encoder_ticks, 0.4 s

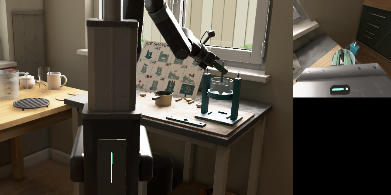R joints 62 21 120 -133 21 -34, 287 -457 226, 13 -81 -57, -99 -16 0, 11. Torso joints 433. Base. Camera -1136 -4 505, 96 -9 -27, -9 -100 3
2753,2289,3408,533,2289,1659,11,433,0,0,2048

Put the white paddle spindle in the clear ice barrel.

2759,2301,3411,493,2297,1698,0,433,0,0,2048
